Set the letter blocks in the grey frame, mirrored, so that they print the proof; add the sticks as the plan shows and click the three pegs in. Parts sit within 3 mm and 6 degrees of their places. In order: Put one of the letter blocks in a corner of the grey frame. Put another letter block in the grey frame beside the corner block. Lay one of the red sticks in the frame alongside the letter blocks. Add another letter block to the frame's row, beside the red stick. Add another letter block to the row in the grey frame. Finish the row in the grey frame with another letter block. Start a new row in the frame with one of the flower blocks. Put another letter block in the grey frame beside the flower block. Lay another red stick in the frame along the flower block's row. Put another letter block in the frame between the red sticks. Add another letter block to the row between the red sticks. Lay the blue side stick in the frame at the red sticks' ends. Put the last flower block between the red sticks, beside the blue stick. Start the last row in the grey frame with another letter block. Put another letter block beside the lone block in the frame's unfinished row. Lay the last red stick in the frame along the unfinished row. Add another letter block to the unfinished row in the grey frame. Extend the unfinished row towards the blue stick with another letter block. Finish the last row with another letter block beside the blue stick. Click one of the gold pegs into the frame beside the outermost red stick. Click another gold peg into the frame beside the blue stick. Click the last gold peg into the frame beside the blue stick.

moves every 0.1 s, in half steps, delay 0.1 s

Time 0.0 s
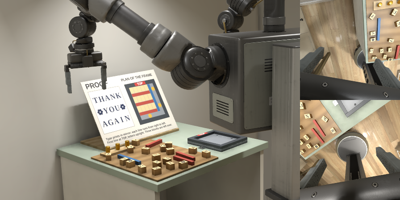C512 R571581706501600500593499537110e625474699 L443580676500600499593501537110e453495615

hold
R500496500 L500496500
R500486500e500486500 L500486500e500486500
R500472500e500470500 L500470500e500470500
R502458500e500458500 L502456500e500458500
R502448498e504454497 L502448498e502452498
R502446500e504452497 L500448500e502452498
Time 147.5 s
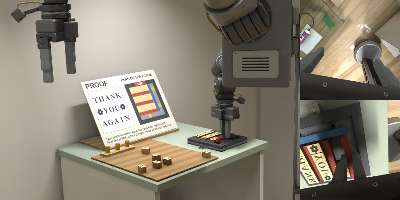C512 R571648746500600500568500427013e600531778 L447545534500600499526501596110e502461506

R500512500
R500512498
R500512498
R502510500
R500508500
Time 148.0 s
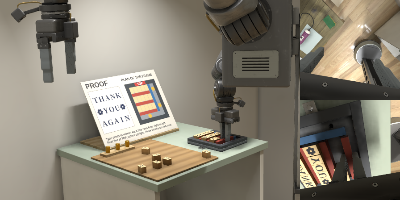C512 R571651746500600500568500427013e599533778 L447545534500600499526501596110e502461506

R498506500
R498504500
hold
R500502498
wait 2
R500502500500498500510
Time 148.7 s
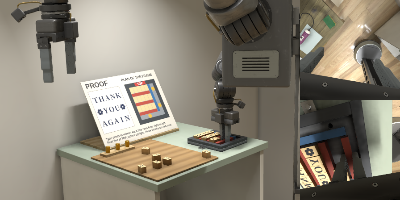C512 R571652746500600500568500427013e598534778 L447545534500600499526501596110e502461506

R500502500500498500504
hold
hold
hold
hold
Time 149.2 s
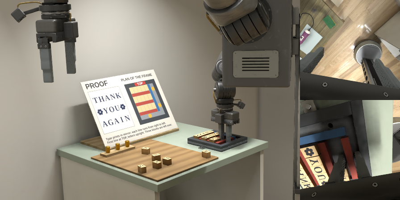C512 R571652746500600500569500427017e598534778 L447545534500600499526501596110e502461506

R500498500
R500484500
R500466500
R487452492500494500500
R468448480500484500521
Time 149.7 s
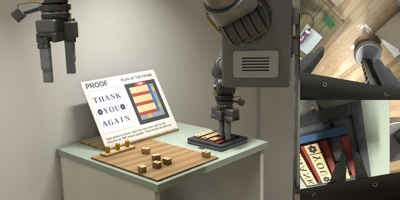C512 R570647745500600500570500428017e601531778 L447545534500600499526501596110e502461506

R442454464500470500500e453502504
R423466454500458498500e413516503
R404478445502450498500e379528499
R397492440502446500500e360528488
R393498436500444500500e356528477
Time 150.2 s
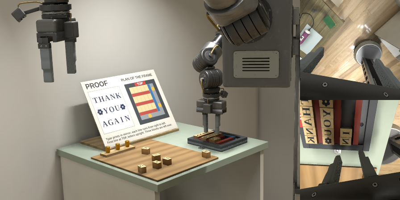C512 R551639734500600500590501457038e579535778 L447545534500600499526501596110e502461506

R393500436500442500500e355524463
R394500434500442500500
R393500436500442500500
R391500436500442500500
R391500436500444500500
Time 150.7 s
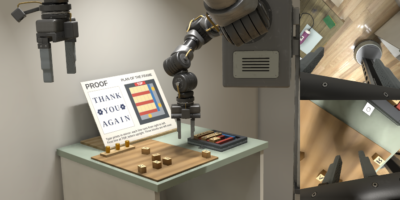C512 R524639717500600500600500507038e546539766 L447545534500600499526501596110e502461506

R399502439500446500500
R404506443500450500500
R420514451502456500500
R438520462502466500500
R465516477500480502500
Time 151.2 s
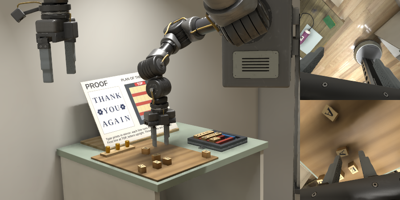C512 R502641704500600501589499546038e525541751 L447545534500600499526501596110e502461506

R487508492
R498502502
R502500502500500500500
hold
hold
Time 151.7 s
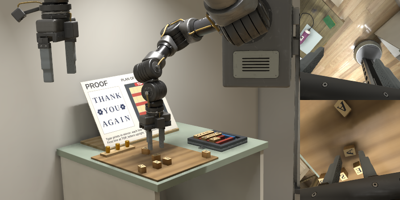C512 R500642703500600500587500549038e524542750 L447545534500600499526501596110e502461506

R498518500
R498536502
R500540502
R500528500
R500516500
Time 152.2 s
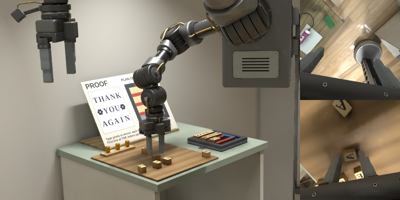C512 R500649703500600500587500549038e524546748 L447545534500600499526501596110e502461506

R500508500
hold
hold
R500500500500500500462
hold
hold
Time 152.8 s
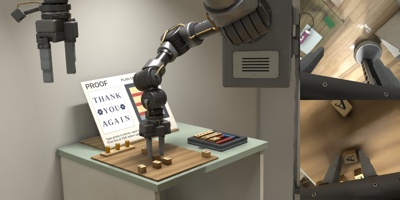C512 R500650703500600500587500549038e524547748 L447545534500600499526501596110e502461506

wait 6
R502500500
hold
hold
hold
R500466500e495472507
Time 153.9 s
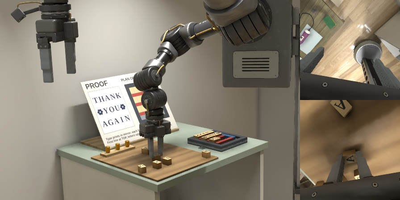C512 R500650703500600500587500549027e524547748 L447545534500600499526501596110e502461506

R504436502
R519432512500508500500
R539456525500520500500
R561478540500534500500
R578492554500544500500
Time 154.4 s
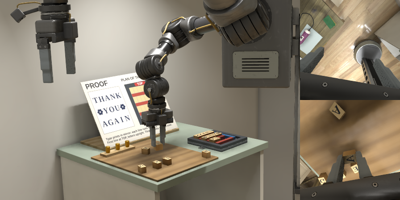C512 R504639706499600500591500541027e530539756 L447545534500600499526501596110e502461506

R593500564498552498500
R600500569498556500500
R602500570500558500500
R602500570500558500500
R602500568500558500500
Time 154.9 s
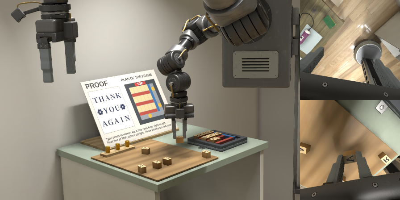C512 R528638723499600500600501495027e556538771 L447545534500600499526501596110e502461506

R602500570500558500500e630476539
R604500572500558500500
R600502569500556500500
R597506565500554500500
R589510560500550500500
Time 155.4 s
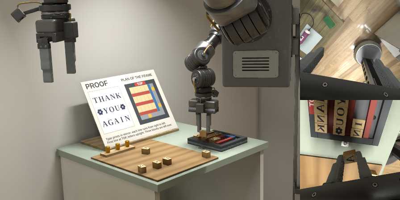C512 R553639740500600500585500448027e590531779 L447545534500600499526501596110e502461506

R572516550500540500500
R552520537500528500500
R528514520500516500500
R509506509
hold
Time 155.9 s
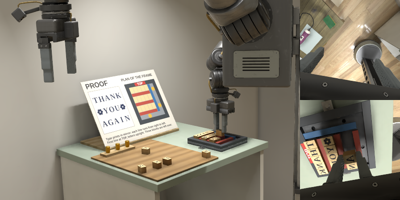C512 R567642750500600500568500427027e602528778 L447545534500600499526501596110e502461506

hold
hold
R500502498
R500504500
R502508500
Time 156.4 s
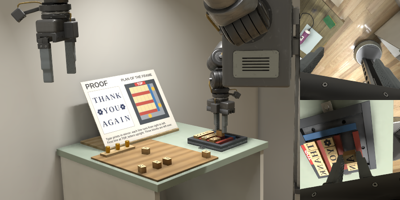C512 R567643750500600500568500427027e602528778 L447545534500600499526501596110e502461506

R500510500
R500512500
R500512500
R502512500
R500512500
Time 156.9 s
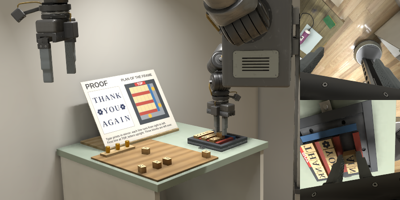C512 R567645750500600500568500427027e600530778 L447545534500600499526501596110e502461506

R500512500
R500510500
R500510500
R500512500
R500510500
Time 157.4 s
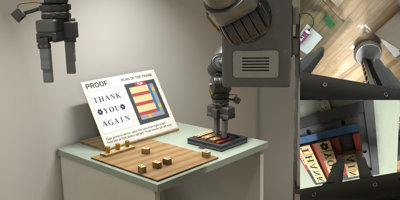C512 R567648750500600500568500427027e599531778 L447545534500600499526501596110e502461506

R498506500
R496502499
R496500499
R496500499
hold
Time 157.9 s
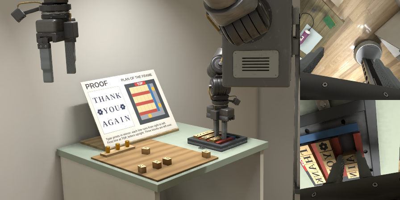C512 R567649750500600500568500427027e598532778 L447545534500600499526501596110e502461506

hold
R500500500500500500510
R500500500500500500504
hold
hold
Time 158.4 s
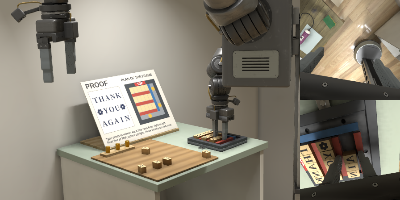C512 R566649750500600500568500427037e598532778 L447545534500600499526501596110e502461506

hold
hold
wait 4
R500498500
R500482500
R498464498
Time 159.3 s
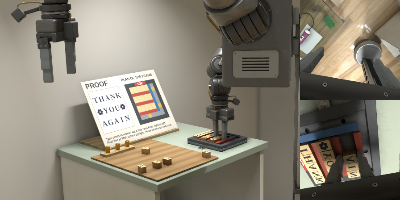C512 R566649750500600500568500427031e598531778 L447545534500600499526501596110e502461506

R488450486
R470450470500502500507
R446466449500506500500
R428486432498508500500e403526502
R415498421498508498500e368538493
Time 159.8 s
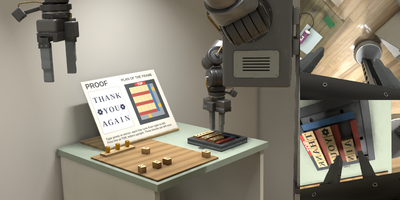C512 R559639742499600500566501425038e590532778 L448545534500600499526501596110e502461506

R410500416500506498500e349536483
R408500412500508500500
R408500412500508500500
R409500410500508500500
R407500409500508500500
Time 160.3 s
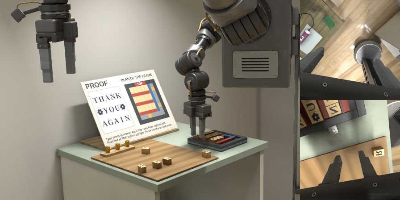C512 R537639721500600500561500421038e553540770 L447545534500600499526501596110e502461506

R407498411500508500500
R408500412500508500500e379508420
R408500412500508500500
R407500409500510500500
R408498412500510500500
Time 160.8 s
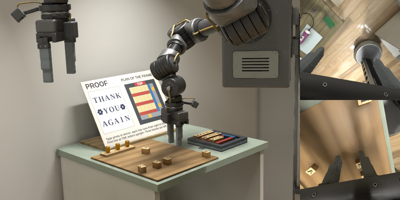C512 R513639699500600500555500417038e524543749 L447545534500600499526501596110e502461506

R408500412500508500500
R414504418500506502500
R419508423500506502500
R435514437500506502500
R452520453
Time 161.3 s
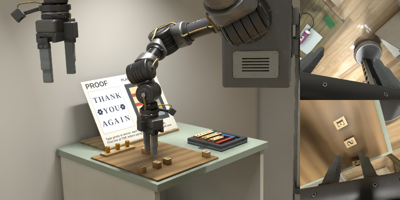C512 R492640677500600500549500413038e509546728 L447545534500600499526501596110e502461506

R473516474500502500500
R489506491
hold
hold
hold
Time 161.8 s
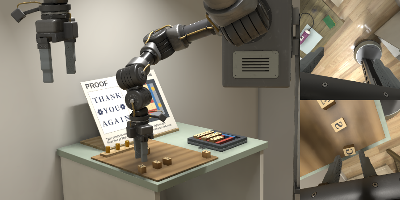C512 R487642673500600500548500412038e507547723 L447545534500600499526501596110e502461506

R502518500
R502534500
R502538500
R500530500
R500518502
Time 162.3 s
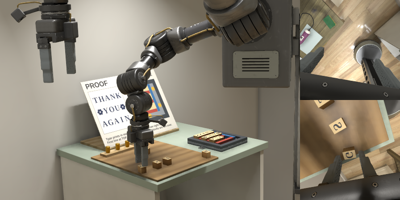C512 R487648672500600500548500412038e508551722 L447545534500600499526501596110e502461506

R500510502
hold
hold
hold
R502500500500500500462
hold
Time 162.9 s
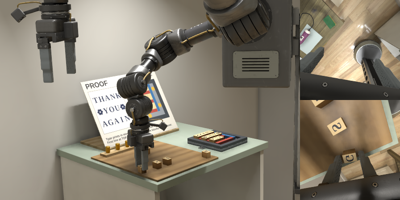C512 R487650673500600500548500412038e508552722 L447545534500600499526501596110e502461506

hold
hold
hold
hold
R500466500
R502436502500504500500
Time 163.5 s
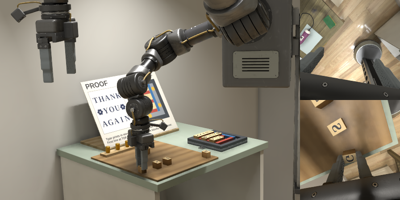C512 R487648673500600500548500412027e508551722 L447545534500600499526501596110e502461506

R516432516500518502500e500456532
R536454533498534500500e514468548
R560476554498556500500e528474564
R576492570498572498500e545488576
R590500584498586498500e563498589
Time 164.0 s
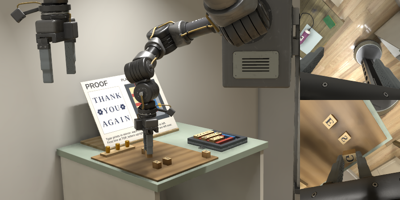C512 R497638683499600500514500401027e513543736 L447545534500600499526501596110e502461506

R595502591498592498500
R597500593500596500500
R599500593500598500500
R599500591500596498500
R597500591500596498500
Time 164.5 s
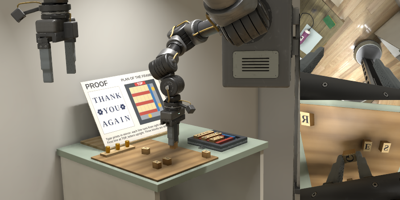C512 R521638706500600500437500422027e537544760 L447545534500600499526501596110e502461506

R597500591500596500500
R597500593500596500500
R599500595500596500500
R597500593500594500500
R599500591498596500500
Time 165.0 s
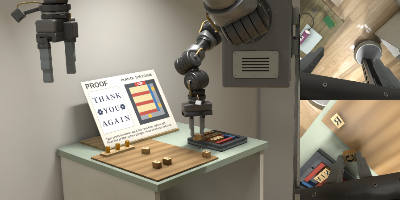C512 R546638729500600500400500495027e573539776 L447545534500600499526501596110e502461506

R597500591498594500500
R592504586500588500500
R583510579500582500500
R566518565500566500500
R548520549500548500500
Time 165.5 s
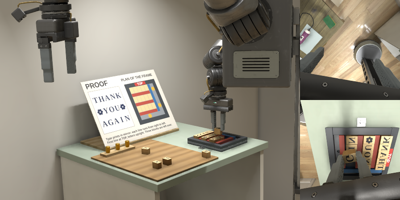C512 R567640750500600500423500564027e604528778 L447545534500600499526501596110e502461506

R527514528500526500500
hold
hold
R500500498500500500500
R500500498
hold
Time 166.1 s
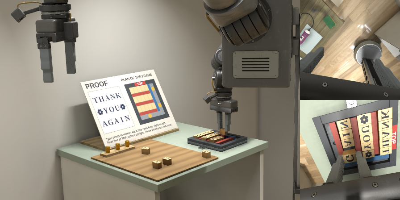C512 R571642753500600500432500573027e607526777 L447545534500600499526501596110e502461506

R500502498
R498504498
R498506498
R498510498
R500512498
R500512500
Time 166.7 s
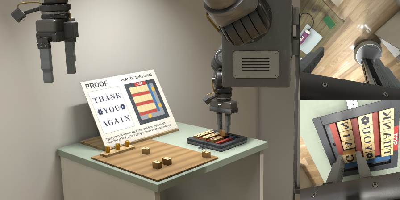C512 R571644753500600500432500573027e605528778 L447545534500600499526501596110e502461506

R502512502
R500512502
R500512500
R498512498
R500512500
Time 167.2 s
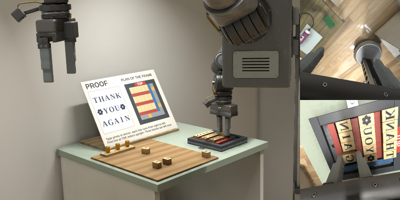C512 R571647753500600500432500573027e604530778 L447545534500600499526501596110e502461506

R500512500
R500510500
R500506500
R498504500
R496502499
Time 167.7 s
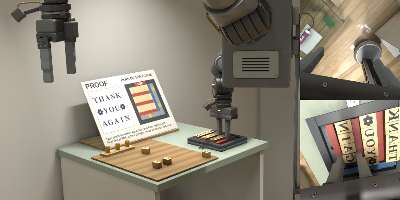C512 R571649753500600500432500573027e603531778 L447545534500600499526501596110e502461506

hold
hold
hold
R498502502500502500510
R498502502500502500504
hold
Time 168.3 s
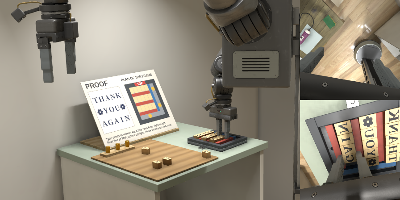C512 R570649753501600500432501573027e602531778 L447545534500600499526501596110e502461506

hold
R500496500
R500480500
R496462498
R479450491500496500500
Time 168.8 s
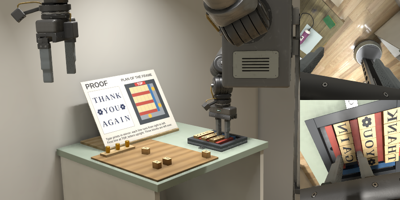C512 R570647753500600500432500573031e604529778 L447545534500600499526501596110e502461506

R458450484500494500507
R429466475500490500500
R406486466500488500500e415528505
R390498462500488500500e389534502
R382500461500486500500
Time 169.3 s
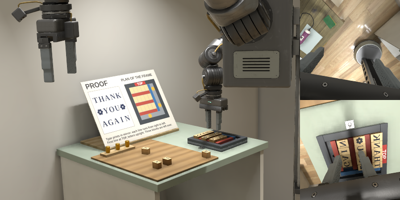C512 R554639747500600500427500568038e590532778 L447545534500600499526501596110e502461506

R382500459500486500500
R381498456500486500500
R381498456502486500500
R381500456502484500500
R379500456500484500500e383512457
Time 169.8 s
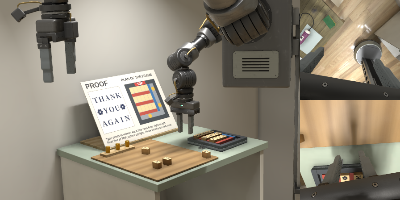C512 R524639737500600500419500559038e560540772 L447545534500600499526501596110e502461506

R380502458500486500500
R388504461500486500500
R398508463500488500500
R419516471500490500500
R436520478502492502500
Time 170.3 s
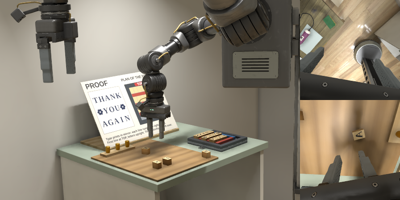C512 R496640726501600500413501549038e536543760 L447545534500600499526501596110e502461506

R465514487
hold
R500500502
hold
hold
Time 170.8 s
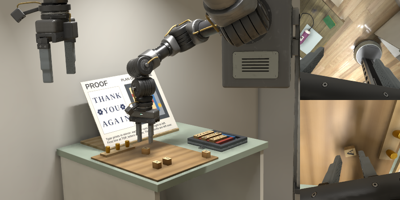C512 R490642724500600500411499546038e533544757 L447545534500600499526501596110e502461506

R500518500500502500500
R500536500
R500540500
R500530500
R502518500
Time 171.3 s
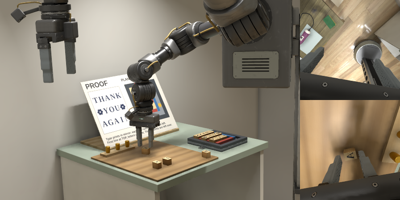C512 R490648724500600500412500547038e532548755 L447545534500600499526501596110e502461506

R500508500
R500502500
hold
R500500500500502500462
hold
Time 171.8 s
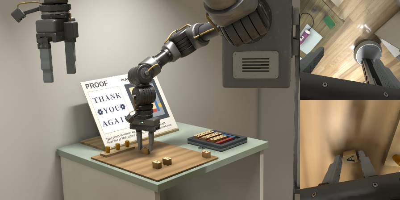C512 R490650724500600500412499548036e532549754 L447545534500600499526501596110e502461506

hold
hold
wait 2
R502466500e497474508
R504438501500496500500
R517434506500482500500
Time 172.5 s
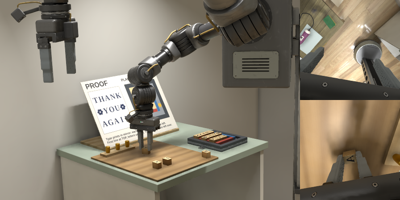C512 R490646724499600501412499548027e533544756 L447545534500600499526501596110e502461506

R537454513500466498500
R560476522500446498500
R575492530500430498500
R588500534500416500500
R596500537500410500500
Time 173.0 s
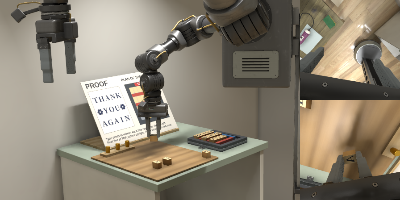C512 R502638729500600501400500507027e544539766 L447545534500600499526501596110e502461506

R598500535500408500500
R598500535500408498500e582478539
R598500535500408498500
R598500537500406500500
R598500537500406500500
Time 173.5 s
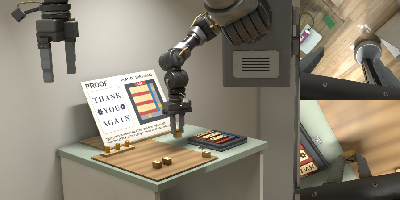C512 R527638738500600500426500433027e566534775 L447545534500600499526501596110e502461506

R598500537500406500500
R600500537500406500500
R598500537500406500500
R596498537502406500500
R598500537502406500500
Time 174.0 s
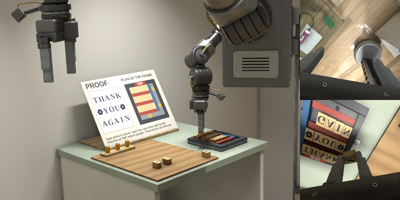C512 R552638748500600500498500400027e592529779 L447545534500600499526501596110e502461506

R592506534502412500500
R585512531500420498500
R569518525500432498500
R550520520500450500500
R527514511500472500500
